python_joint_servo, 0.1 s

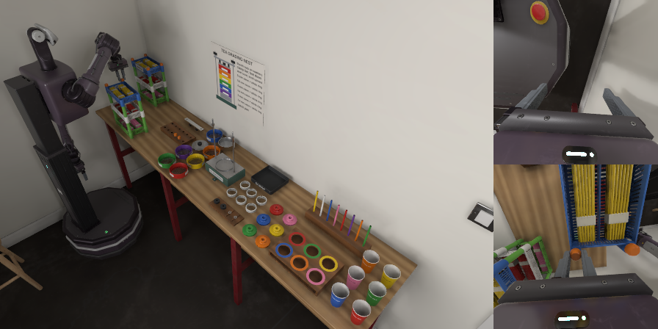R joints 127 -7 -116 79 -66 41 98, 477 82 1079, 1 0 -100, -98 20 -1, 20. L joints 8 22 -119 32 3 -9 117, 74 294 393, 0 0 -100, 0 100 0, 110. Torso joints 743. Base. Camera -569 -1814 2101, 58 48 -66, 63 -78 0
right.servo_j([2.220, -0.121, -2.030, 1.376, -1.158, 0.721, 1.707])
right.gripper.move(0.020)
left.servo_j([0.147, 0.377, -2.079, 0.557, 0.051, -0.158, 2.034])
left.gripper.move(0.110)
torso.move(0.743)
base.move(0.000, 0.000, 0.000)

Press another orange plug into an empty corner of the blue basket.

right.servo_j([2.221, -0.121, -2.030, 1.375, -1.160, 0.723, 1.706])
right.gripper.move(0.030)
left.servo_j([0.146, 0.375, -2.079, 0.554, 0.051, -0.157, 2.034])
